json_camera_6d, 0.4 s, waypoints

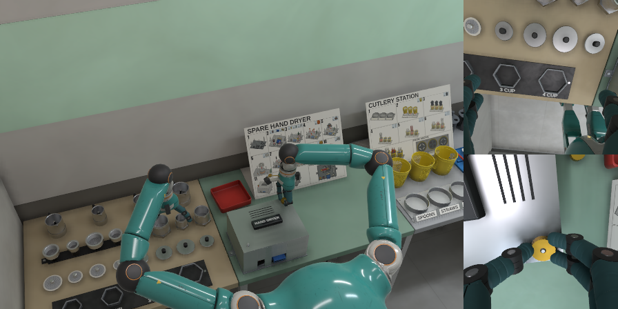R 198 169 1806, 1 73 68, -23 -66 72, 16, tips 0 -16 144, 12 16 146, -12 17 146. L -212 236 1610, 1 74 68, 92 -27 28, 126, tips 0 75 145, 12 -74 147, -12 -74 147. Base. Camera 2346, -1 -74 -68
{"right": {"position": [0.198, 0.169, 1.806], "rotation": [-0.974, 0.160, -0.160, -0.226, -0.660, 0.716], "gripper": 0.016, "thumb": [0.000, -0.016, 0.144], "index": [0.012, 0.016, 0.146], "middle": [-0.012, 0.017, 0.146]}, "left": {"position": [-0.212, 0.236, 1.610], "rotation": [-0.389, -0.620, 0.681, 0.921, -0.270, 0.281], "gripper": 0.126, "thumb": [0.000, 0.075, 0.145], "index": [0.012, -0.074, 0.147], "middle": [-0.012, -0.074, 0.147]}, "base": [0.000, 0.000, 0.000]}

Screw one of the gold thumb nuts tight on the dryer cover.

{"right": {"position": [0.199, 0.168, 1.805], "rotation": [-0.976, 0.155, -0.153, -0.218, -0.661, 0.718], "gripper": 0.021, "thumb": [0.000, -0.019, 0.144], "index": [0.012, 0.019, 0.146], "middle": [-0.012, 0.020, 0.146]}, "left": {"position": [-0.212, 0.236, 1.610], "rotation": [-0.389, -0.620, 0.681, 0.921, -0.270, 0.281], "gripper": 0.126, "thumb": [0.000, 0.075, 0.145], "index": [0.012, -0.074, 0.147], "middle": [-0.012, -0.074, 0.147]}, "base": [0.000, 0.000, 0.000]}
